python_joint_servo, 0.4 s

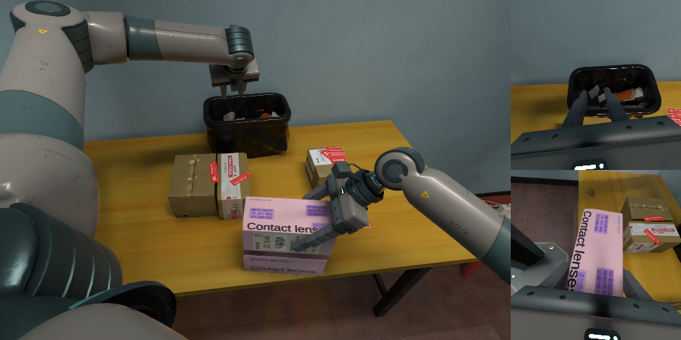R joints 64 6 -76 92 -89 73 -46, 463 201 155, -35 51 -79, 82 57 0, 93. L joints 104 64 -115 94 56 -73 -88, 695 603 252, 39 47 -79, 78 -62 2, 42. Torso joints 729. Camera 120 54 706, 55 44 -71, 62 -78 0
right.servo_j([1.118, 0.110, -1.326, 1.598, -1.554, 1.278, -0.811])
right.gripper.move(0.093)
left.servo_j([1.812, 1.108, -2.007, 1.646, 0.979, -1.272, -1.544])
left.gripper.move(0.042)
torso.move(0.729)

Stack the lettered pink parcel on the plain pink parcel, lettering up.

right.servo_j([1.087, 0.111, -1.343, 1.573, -1.573, 1.257, -0.845])
right.gripper.move(0.083)
